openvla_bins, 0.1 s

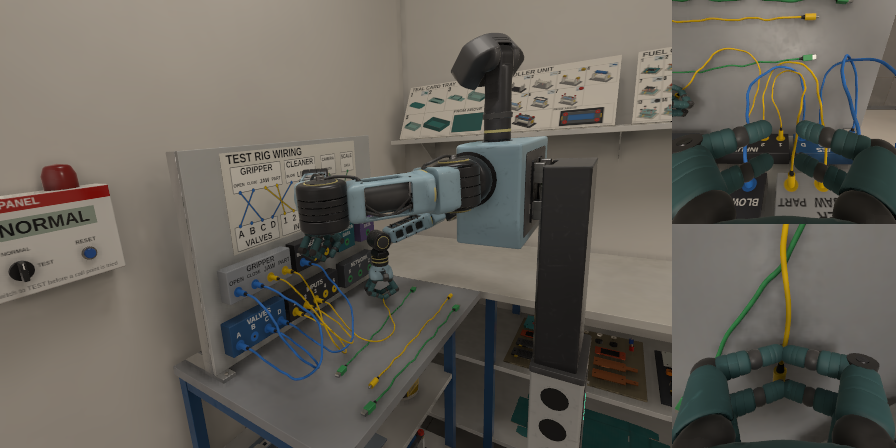R 166 271 1321, 8 97 22, -99 11 -10, 0, tips 19 -6 110, 19 5 108, -19 5 105, -19 -5 105. L -36 103 1006, 7 97 23, -60 23 -76, 20, tips 19 18 109, 19 -18 109, -19 -18 109, -19 18 110. Base. Camera 602, -8 -97 -23

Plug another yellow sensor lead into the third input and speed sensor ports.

128 128 128 128 128 128 0 128 128 128 128 128 128 128 128 128 128 128 128 128 128 128 128 128 128 45 128 128 128 128 128 128 128 128 128 128 128 128 128 128 128
